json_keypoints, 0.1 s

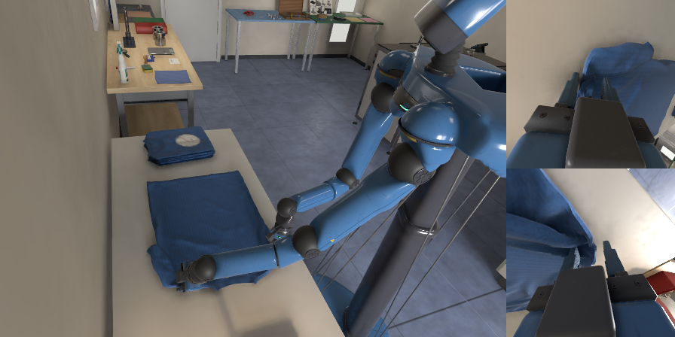R 350 128 23, -2 34 -94, -94 31 14, 46. L 678 320 29, 49 -23 -84, 38 -80 45, 44. Base. Camera 397 953 1061, 9 -80 -60, -98 -19 10
{"right": {"points": [353.0, 86.8, 136.1, 381.4, 117.8, 18.9, 318.8, 138.1, 27.9]}, "left": {"points": [618.6, 348.6, 129.1, 690.0, 294.8, 42.9, 665.5, 345.9, 14.1]}, "base": [0.0, 0.0, 0.000]}

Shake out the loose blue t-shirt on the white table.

{"right": {"points": [353.8, 87.9, 137.3, 381.9, 118.8, 20.0, 319.4, 139.2, 29.2]}, "left": {"points": [616.3, 352.2, 124.4, 687.4, 298.1, 37.6, 661.4, 352.2, 8.3]}, "base": [0.0, 0.1, 0.000]}
